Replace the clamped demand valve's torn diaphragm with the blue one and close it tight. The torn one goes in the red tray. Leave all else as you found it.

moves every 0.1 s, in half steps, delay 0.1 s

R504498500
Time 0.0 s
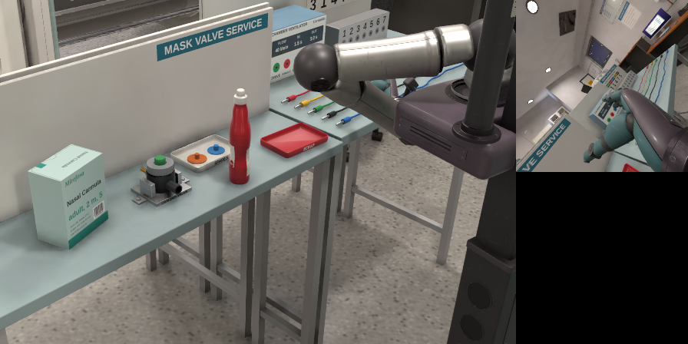C530 R569666677415487552553482583096t515488623i521606624m504606625r487607622l472604602e535630594

B500505500
B500516500
B500531500
R496500494 B500543501
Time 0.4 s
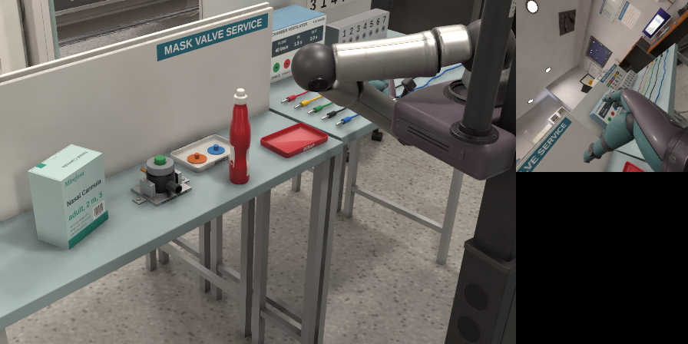C530 R565666674415487552553482583096t515488623i521606624m504606625r487607622l472604602e530630591

B500549501
B500548501
B500540500
B500528500
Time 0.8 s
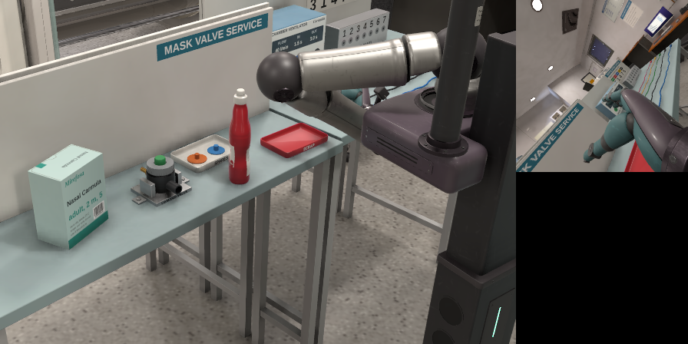C530 R546666661415488551553482583096t515488623i521606624m504606625r487607622l472604602e513630578

B500512500
hold
hold
hold
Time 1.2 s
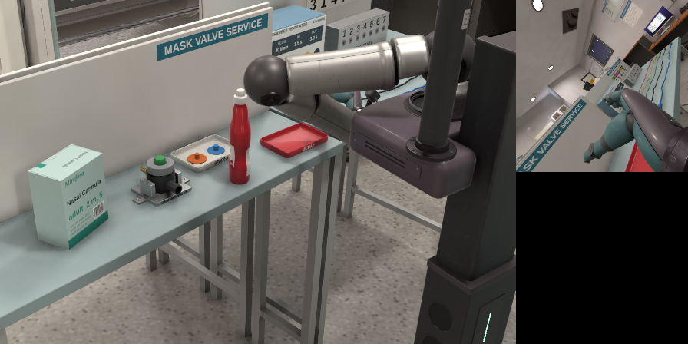C530 R545666661415487552553482583096t515488623i521606624m504606625r487607622l472604602e511631577

R496498496
hold
hold
hold
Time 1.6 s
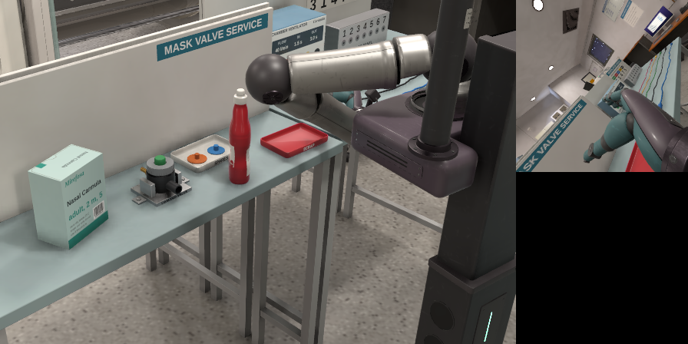C530 R544666660415487551553482583096t515488623i521606624m504606625r487607622l472604602e511630577

hold
Ri499500500m500496500
Ri497500500m500476497r500484501l500495502
Ri496500500m501449480r500456492l502471507
Ri495500500m502445456r502438465l506442491
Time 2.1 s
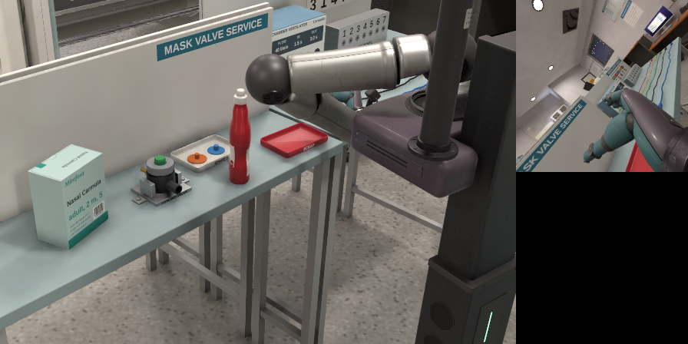C530 R544666660415487551553482583095t515488623i519606624m504590624r487597623l472600604e511630577

Rm502466457r503453448l507442463
Rm501488474r502479458l505468455
Rm501497492l501493470
Rm500499495l500500490
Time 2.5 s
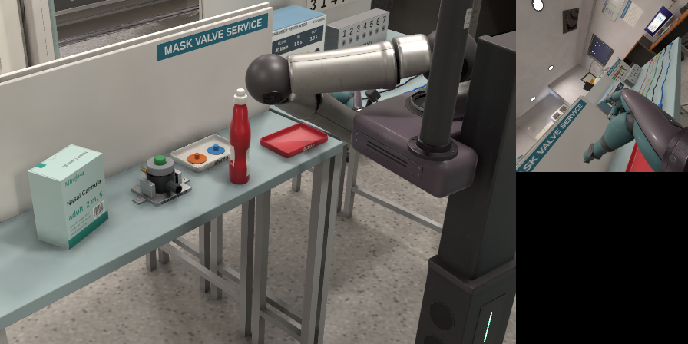C530 R544666660415487551553482583072t515488623i515605624m506544579r490540572l479538568e511630577

Rr500500498l501500498
Rr500500498l501500498
R502496498500500502500t500508502i500490502m500500499r500501497l500501496
R500488498497502508500t500512502
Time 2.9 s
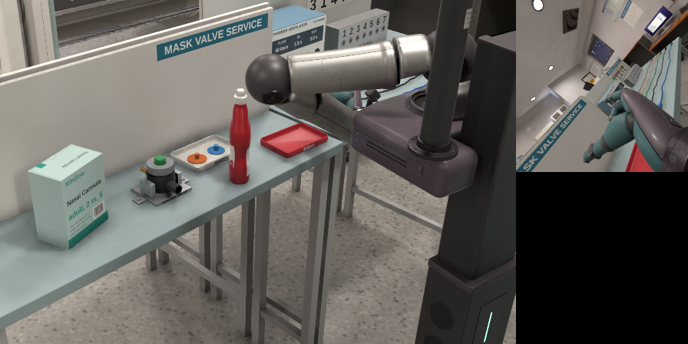C530 R544666660415487551553482583071t515488623i515605624m506544575r490540568l479539562e511630577

R500480496495502516500t500508501i500491501l500500498
R498472494492504523500t500504500i500496500
R499464492492504529500t500502500
R495452490489506541500t500505501i500495501m500500499r500500499l500500499
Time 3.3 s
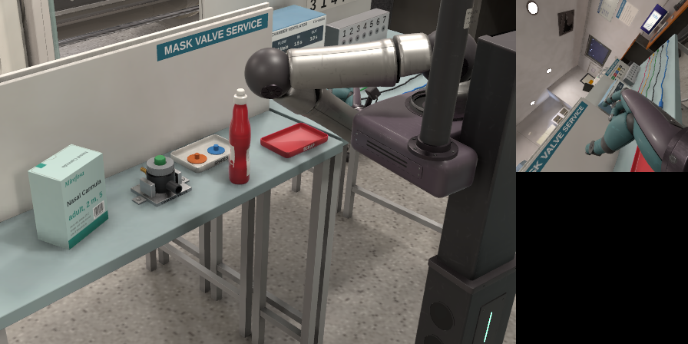C530 R544662659417481553555490583055t515498625i515594625m506543575r490540567l479539560e510623576

R493442487486508551500t500499500i499500500m500500499l501500500
R491432485483510563500t500502500i500496500
R491428483480510571500t500509500i501490500m500500498r500500498l500500498
R491428483480510575500t500518500i501482500m500500497r500500497l500500497e534338497
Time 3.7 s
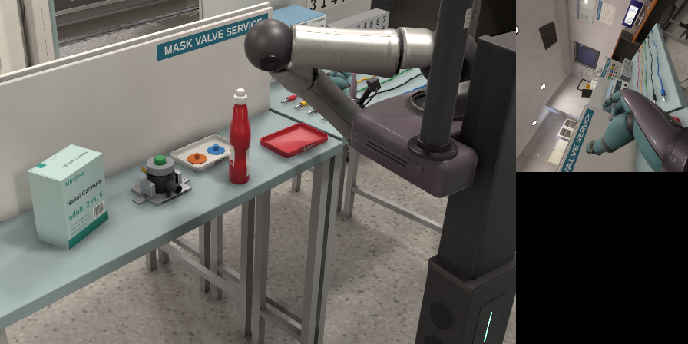C530 R543652658429463559559514580051t515501625i515590626m506543574r490540566l479539560e511603575

R491432481480510575500t500497499i500506499m500500501r500500501l500500501
R489438481482510575500r500500502l500500502
R489444481484512573500
R488450479484512573500i500504500
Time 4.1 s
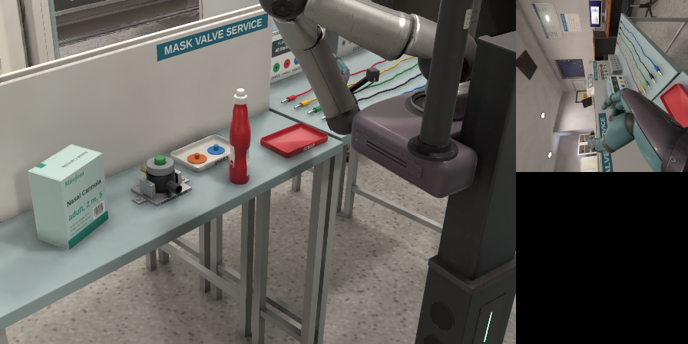C530 R541640655453444568550546573050t515502625i515592625m506543574r490540566l479539559e520578574

R486454479484512575500
R484458479484512577500
R484462479484512579500
R482466478486512577500
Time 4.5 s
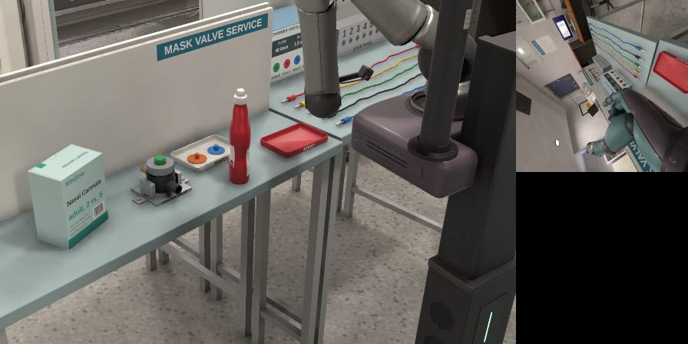C530 R540632652485437576529571564054t515500624i515593625m506543574r490540566l478539560e532559574

R480472476486512575500
R476478476486514575500
R474482476486516575500
R472486476486516575500
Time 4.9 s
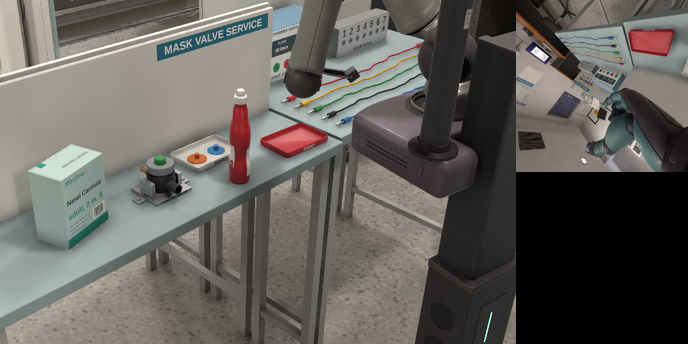C530 R537628648517444581500582557054t515500624i515593625m506543574r490540566l478539560e544548574

R470490476486516573500
R468494475486516571500
R464498475486518571500
R460502473486520573500
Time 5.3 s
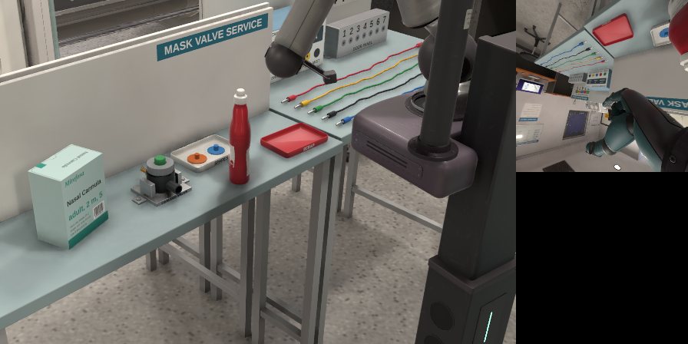C530 R533628644545464582470580551054t515500624i515593625m506543574r490540566l478539560e553542575

R456504472486520575500
R454506472486520575500
R452508472484522573500
R448512472482522573500
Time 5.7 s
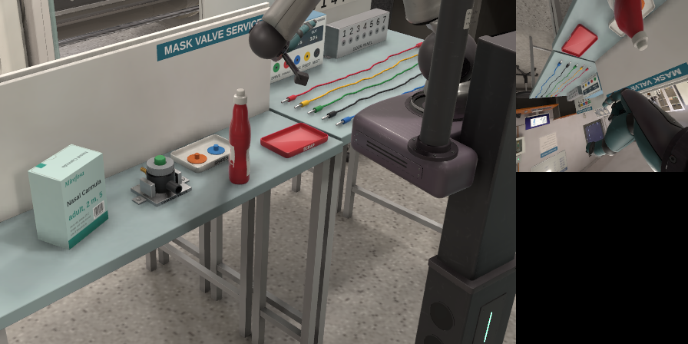C530 R526630640563495577444566550054t515500624i515593625m506543574r490540566l478539560e558540575

R444516472482524573500
R442516471482524573500
R442518471480524571500
R442518471481524569500
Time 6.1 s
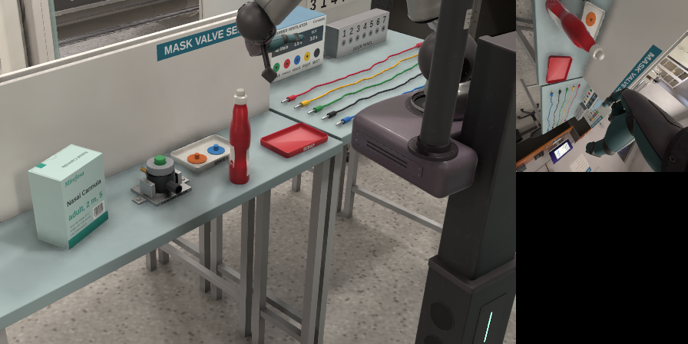C530 R516634634568530567428544554054t515500624i515593625m506543574r490540566l478539560e560538576

R440518471479524569500
R434520469477526568500
R430520468474526570500
R428522468475526568500
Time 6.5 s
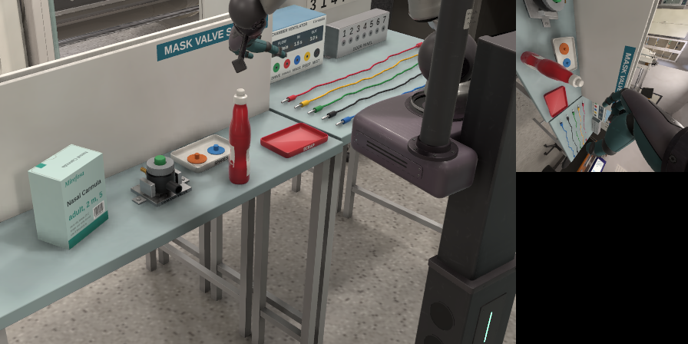C530 R505639629558563552423521561054t515500624i515593625m506543574r490540566l478539560e562538577

R428520468473526568500
R426520468471528568500
R424520468469528568500
R420520468467528568500
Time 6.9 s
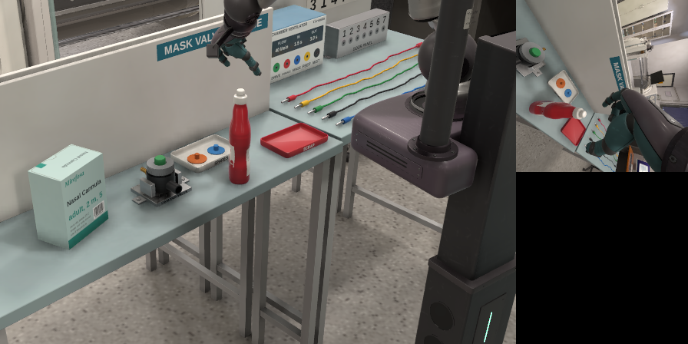C530 R491644623535588532429502571054t515500624i515593625m506543574r490540566l478539560e561538577

R422520468465528565500
R428516468467524560500
R438514473470522554500
R450510476474518544500
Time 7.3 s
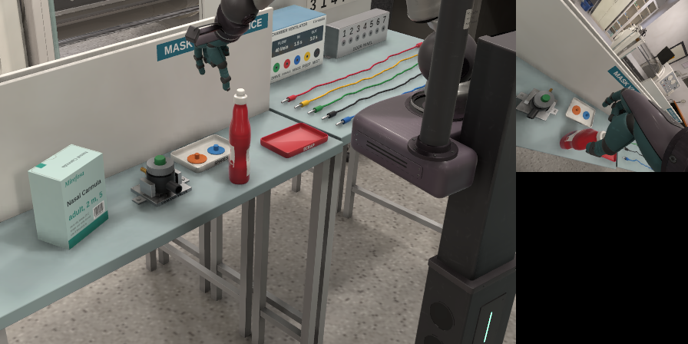C530 R477647617504599511442493581054t515500624i515593625m506543574r490540566l478539560e558539576

R459508481477514536500
R473504488484508525500
R485502493491504515500
hold
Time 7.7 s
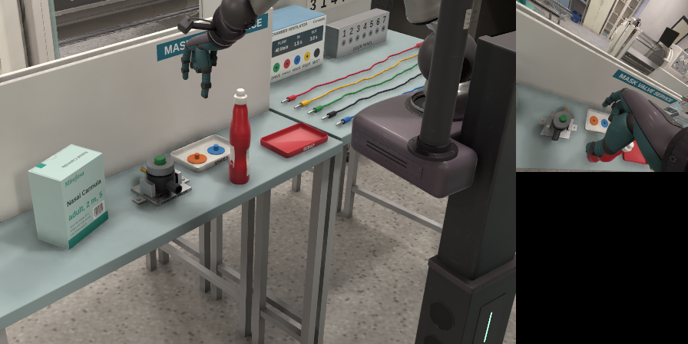C530 R469649613485599499450493586054t515500624i515593625m506543574r490540566l478539560e557540574

hold
hold
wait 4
R506496500
hold
